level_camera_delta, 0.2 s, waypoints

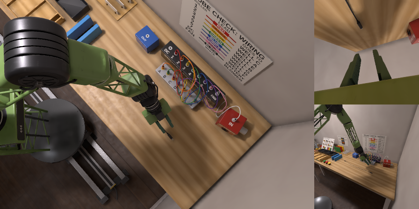R 18 1058 67, 43 66 -62, 82 -1 57, 34. Camera 1188, -3 99 17, 100 3 0

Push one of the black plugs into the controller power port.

R500532487491489494500
